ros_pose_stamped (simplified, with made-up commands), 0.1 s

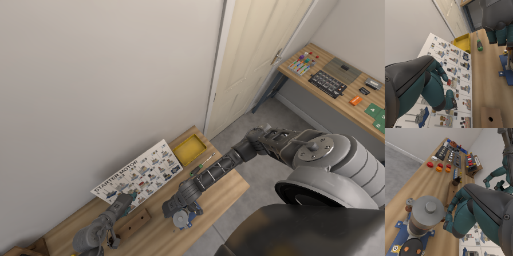R 233 49 198, -7 2 -100, 34 94 0, 0, tips 17 37 106, 20 57 109, 6 44 70, -10 41 62. L 401 161 232, 0 0 -100, -34 94 0, 13, tips 17 -27 106, 18 -67 108, 6 -44 74, -10 -40 66. Base. Camera 201 -46 1026, 28 -32 -90, -75 -66 0
right_pose: {position: {x: 0.2330, y: 0.0492, z: 0.1979}, orientation: {x: -0.174, y: -0.984, z: -0.006, w: 0.034}}
right_gripper: {position: 0.0000}
right_thumb: {thumb_x: 0.0174, thumb_y: 0.0366, thumb_z: 0.1061}
right_index: {index_x: 0.0195, index_y: 0.0569, index_z: 0.1090}
right_middle: {middle_x: 0.0062, middle_y: 0.0442, middle_z: 0.0703}
right_ring: {ring_x: -0.0100, ring_y: 0.0411, ring_z: 0.0618}
left_pose: {position: {x: 0.4011, y: 0.1608, z: 0.2321}, orientation: {x: -0.175, y: 0.985, z: 0.002, w: 0.002}}
left_gripper: {position: 0.0132}
left_thumb: {thumb_x: 0.0170, thumb_y: -0.0270, thumb_z: 0.1060}
left_index: {index_x: 0.0177, index_y: -0.0668, index_z: 0.1077}
left_middle: {middle_x: 0.0060, middle_y: -0.0436, middle_z: 0.0740}
left_ring: {ring_x: -0.0100, ring_y: -0.0400, ring_z: 0.0659}
base: {forward: 0.0000, left: 0.0000, turn_left: 0.000}

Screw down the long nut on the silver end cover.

right_pose: {position: {x: 0.2323, y: 0.0490, z: 0.1977}, orientation: {x: -0.174, y: -0.984, z: -0.005, w: 0.034}}
right_thumb: {thumb_x: 0.0194, thumb_y: 0.0351, thumb_z: 0.1056}
right_index: {index_x: 0.0185, index_y: 0.0584, index_z: 0.1080}
right_middle: {middle_x: 0.0063, middle_y: 0.0442, middle_z: 0.0704}
left_pose: {position: {x: 0.4007, y: 0.1608, z: 0.2319}, orientation: {x: -0.175, y: 0.985, z: 0.002, w: 0.002}}
left_gripper: {position: 0.0134}
left_thumb: {thumb_x: 0.0169, thumb_y: -0.0270, thumb_z: 0.1060}
left_index: {index_x: 0.0177, index_y: -0.0667, index_z: 0.1076}
left_middle: {middle_x: 0.0060, middle_y: -0.0437, middle_z: 0.0742}
left_ring: {ring_x: -0.0099, ring_y: -0.0400, ring_z: 0.0651}
base: {forward: 0.0000, left: -0.0002, turn_left: 0.000}
